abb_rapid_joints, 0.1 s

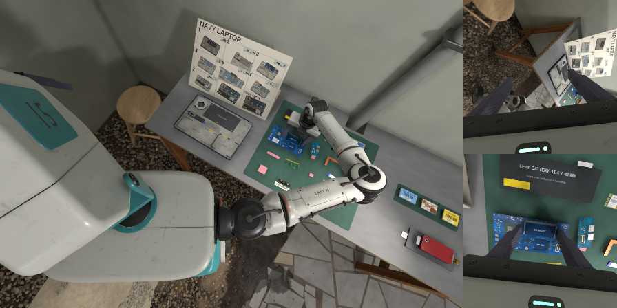R joints 96 79 -117 91 -89 69 42, 407 -502 22, 0 1 -100, -50 -87 0, 81. L joints 34 86 -20 98 123 -80 46, 445 368 261, 29 -60 -74, 47 -59 66, 128. Torso joints 388. Base. Camera 22 -188 940, 32 -3 -95, -2 -100 3
T_ROB_R: MoveAbsJ [95.5,78.5,-116.7,90.9,-88.8,68.7,41.9], vmax, fine, tool0;
T_ROB_R: g_MoveTo 81.5;
T_ROB_L: MoveAbsJ [34.2,86.4,-19.9,97.7,122.7,-79.6,46.1], vmax, fine, tool0;
T_ROB_L: g_MoveTo 128.0;
Set_torso [387.7];
Set_base [0.0,0.0,0.0];

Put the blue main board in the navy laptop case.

T_ROB_R: g_MoveTo 63.5;
